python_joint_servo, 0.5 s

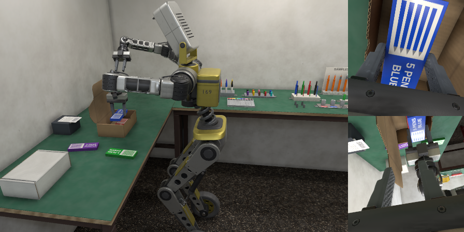R joints 108 47 -94 69 -40 88 -69, 512 -195 1075, -6 70 -71, -100 -9 -1, 36. L joints 97 14 -104 87 -82 79 -14, 451 14 863, 0 0 -100, 100 8 0, 57. Torso joints 338. Base. Camera -189 1341 1432, 21 -90 -38, -98 -22 -3
right.servo_j([1.882, 0.822, -1.637, 1.198, -0.698, 1.529, -1.211])
right.gripper.move(0.036)
left.servo_j([1.701, 0.243, -1.807, 1.515, -1.426, 1.379, -0.246])
left.gripper.move(0.057)
torso.move(0.338)
base.move(0.000, 0.000, 0.000)

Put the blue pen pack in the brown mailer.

right.servo_j([1.625, 0.714, -1.495, 1.072, -0.471, 1.341, -1.324])
left.servo_j([1.607, 0.194, -1.852, 1.449, -1.499, 1.302, -0.282])
left.gripper.move(0.054)
